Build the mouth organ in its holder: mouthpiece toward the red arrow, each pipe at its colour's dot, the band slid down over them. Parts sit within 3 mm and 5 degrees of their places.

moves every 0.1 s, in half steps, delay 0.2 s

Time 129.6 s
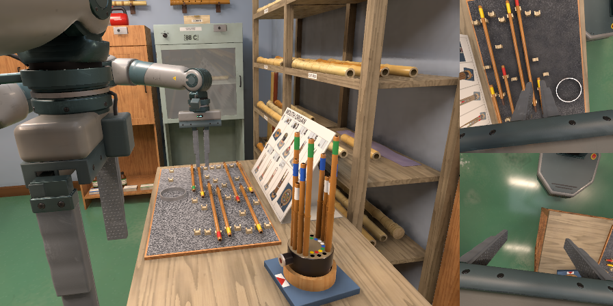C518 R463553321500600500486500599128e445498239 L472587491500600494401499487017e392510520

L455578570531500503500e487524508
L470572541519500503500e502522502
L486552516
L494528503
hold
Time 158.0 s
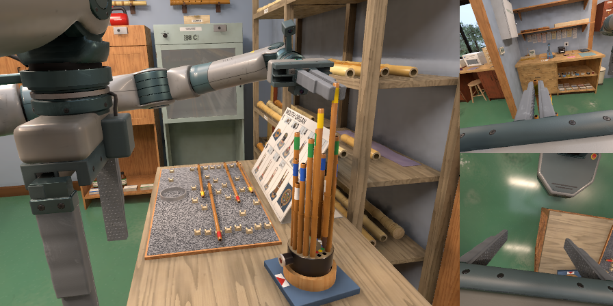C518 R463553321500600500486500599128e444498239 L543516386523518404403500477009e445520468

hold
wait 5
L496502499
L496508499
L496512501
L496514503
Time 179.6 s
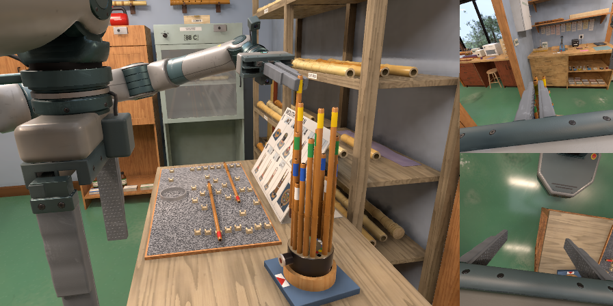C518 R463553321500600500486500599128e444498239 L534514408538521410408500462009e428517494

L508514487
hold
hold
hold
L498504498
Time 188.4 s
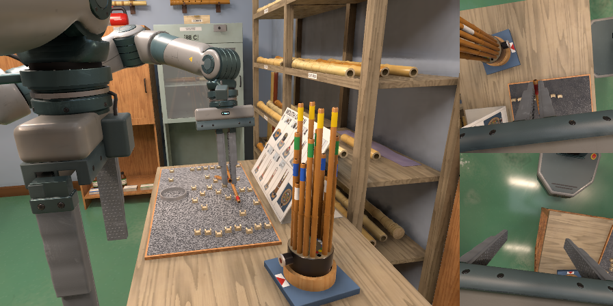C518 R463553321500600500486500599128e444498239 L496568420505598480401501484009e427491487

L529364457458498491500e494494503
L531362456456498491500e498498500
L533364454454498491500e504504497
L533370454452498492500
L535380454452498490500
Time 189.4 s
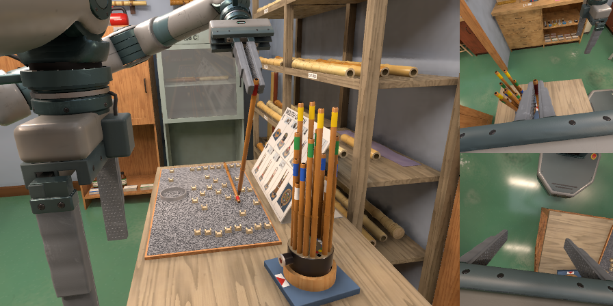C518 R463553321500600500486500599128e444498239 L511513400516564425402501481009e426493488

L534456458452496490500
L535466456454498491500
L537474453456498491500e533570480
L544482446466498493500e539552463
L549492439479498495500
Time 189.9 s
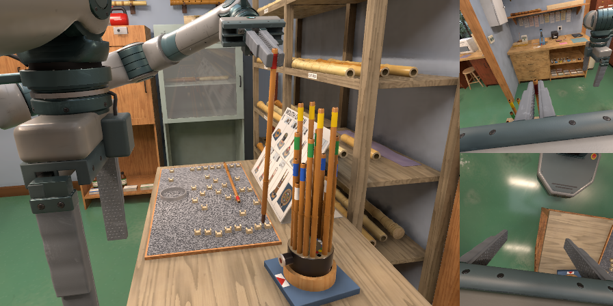C518 R463553321500600500486500599128e444498239 L518501391521533408402501478009e431505488

L557498440
L565498451
L570500472
L570500495
L552500520
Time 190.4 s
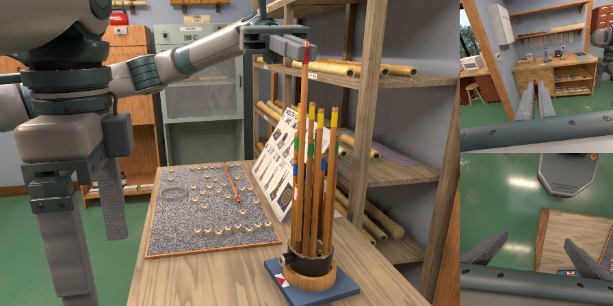C518 R463553321500600500486500599128e444498239 L530499379522518404402500478009e440511477

L529502538
L507508539
L497514533
L493514517
hold
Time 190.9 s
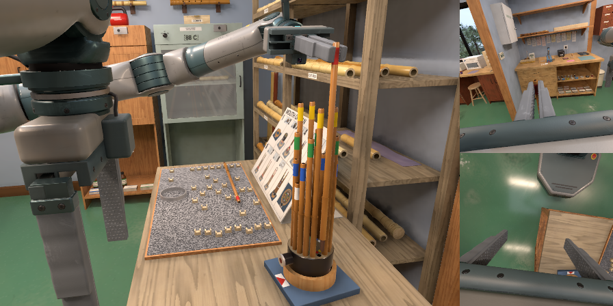C518 R463553321500600500486500599128e444498239 L541500382522518404403500477009e445511466

hold
hold
hold
hold
hold
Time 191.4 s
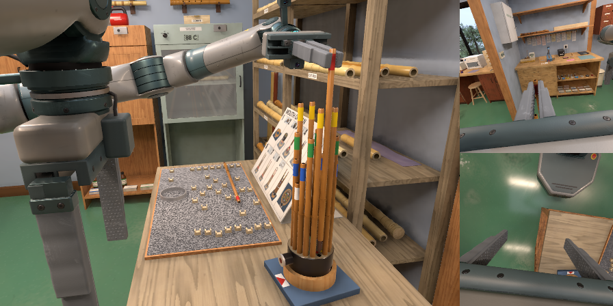C518 R463553321500600500486500599128e444498239 L540502384522518404403500477009e444512468

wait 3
L496504501
L496510501
L496516503
L496516503
L496520501
L496526501
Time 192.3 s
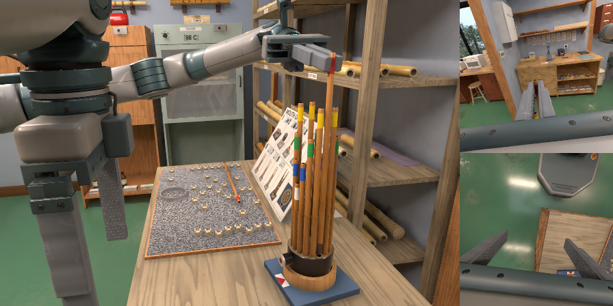C518 R463553321500600500486500599128e444498239 L540504384522518404403500477009e444513468

L496532501
L498536500
L496526501
hold
hold
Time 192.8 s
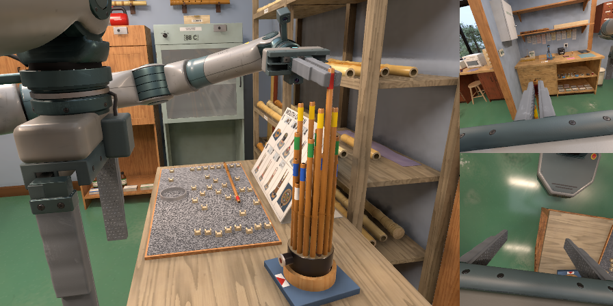C518 R463553321500600500486500599128e444498239 L540511384523518404403500477009e444517470

hold
L498500500
L498500500
L498500500500500500510
L496500501500500500508
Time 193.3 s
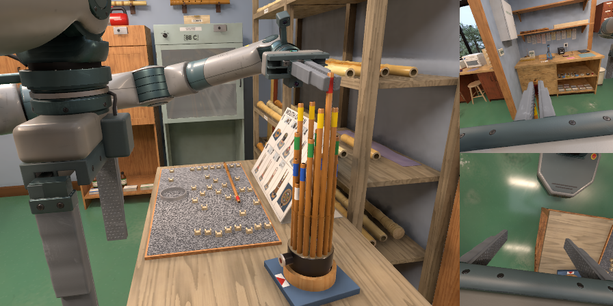C518 R463553321500600500486500599128e444498239 L540512385522518404403500477009e444518470

hold
hold
L494484503
L493462509
L486458529508500501500
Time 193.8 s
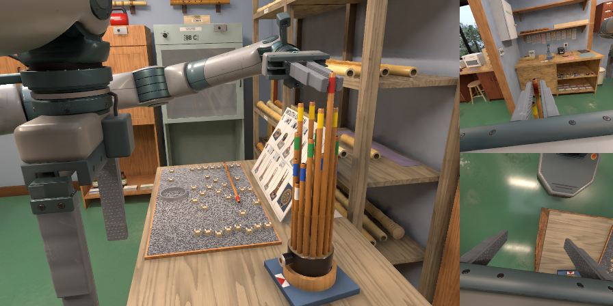C518 R463553321500600500486500599128e444498239 L540512385522518404403500477017e444518470

L477476555521502503500
L466508579534502507500e479444522
L460534592540502508500e476446528
L457552598544502509500
L456562601548502510500
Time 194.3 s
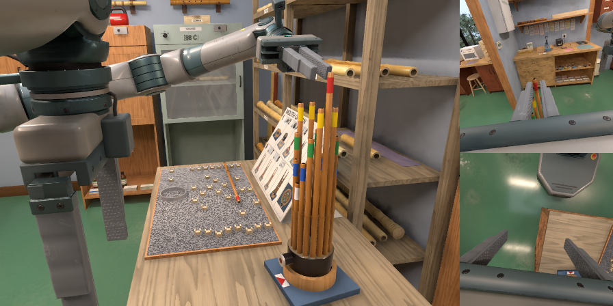C518 R463553321500600500486500599128e444498239 L537509394521530407402501478017e442511473

L454570601548502510500
L454576601550502510500
L454580601548502510500
L454584601548504510500
L454590603548502510500
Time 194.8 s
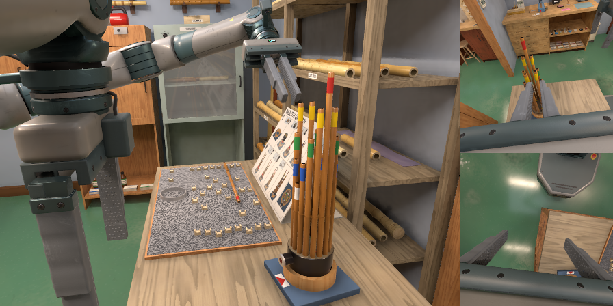C518 R463553321500600500486500599128e444498239 L528523416517561423402502480017e435502482

L454596603548504510500
L456598604548502510500e481488519
L456602603548502508500
L458604600548502508500
L457606598546502509500
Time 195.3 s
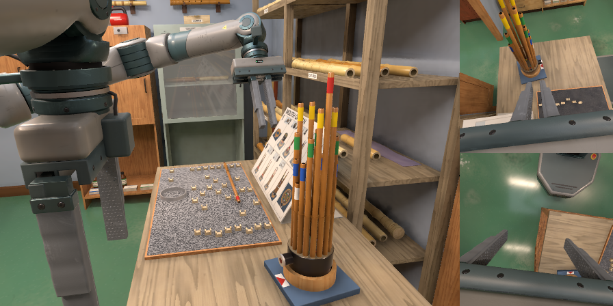C518 R463553321500600500486500599128e444498239 L519544438511585449402502482017e429500488

L459608596544502509500
L461610594542502509500
L460610590542502509500
L462610587540502508500
L463610585540502508500e501522506
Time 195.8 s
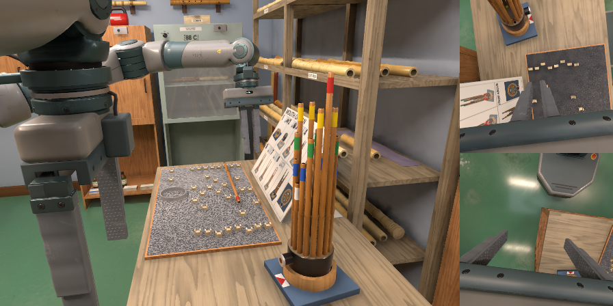C518 R463553321500600500486500599128e444498239 L511567459505598479401502484017e425501494

L463612585538502508500e506522501
L465610583538502508500e510530498
L468610576535502506500e510536498
L473598559527502506500e513540496
L483584535517500503500e515534491
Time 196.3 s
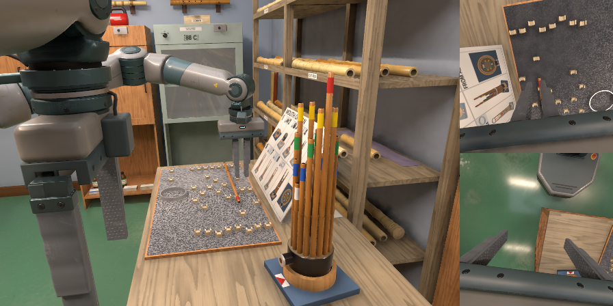C518 R463553321500600500486500599128e444498239 L504592477499600507401500486017e424506496

L490558516508500501500e511530494
L497532505e507518495
hold
hold
hold
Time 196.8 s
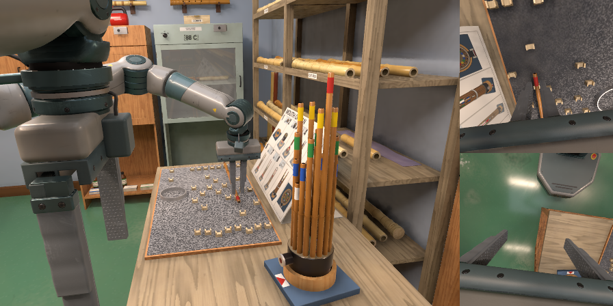C518 R463553321500600500486500599128e444498239 L501607484498598517401500486017e425512496

hold
hold
L500496498
L502496498
hold
L500498498
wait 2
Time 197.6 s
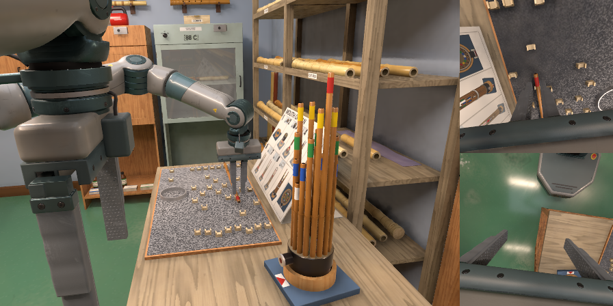C518 R463553321500600500486500599128e444498239 L502607484498598517401500486017e426512496

L498510498
L496520499
L496530499
L496532499
L498530498
L498524498
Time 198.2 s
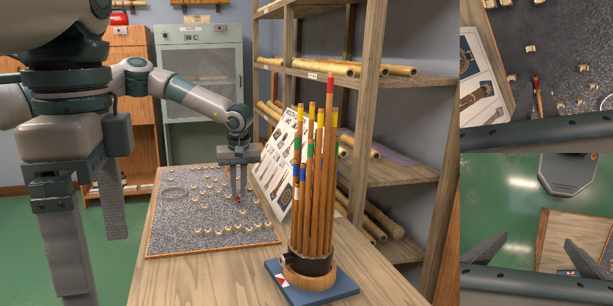C518 R463553321500600500486500599128e444498239 L501610483498598517401500486017e426514496

L498514498
hold
L498500500
hold
hold
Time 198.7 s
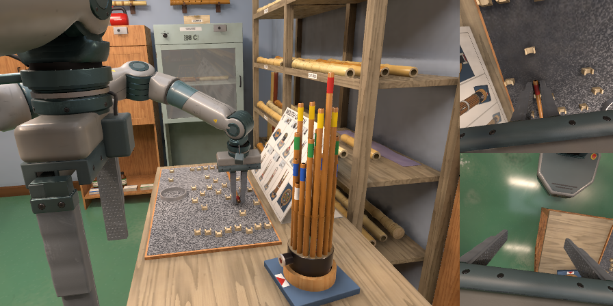C518 R463553321500600500486500599128e444498239 L501615483498598518401500486017e427516495

hold
L498498498500500500483
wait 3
L498494500
L500472498498500500500
L503446491496500499500
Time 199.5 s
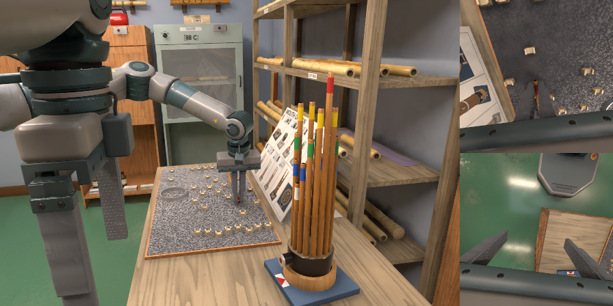C518 R463553321500600500486500599128e444498239 L501615483498598517401500486009e427516495

L508412476487500496500
L512390462479500495500
L518374448471498495500
L521370442467498495500e493458497
L522370438467498495500
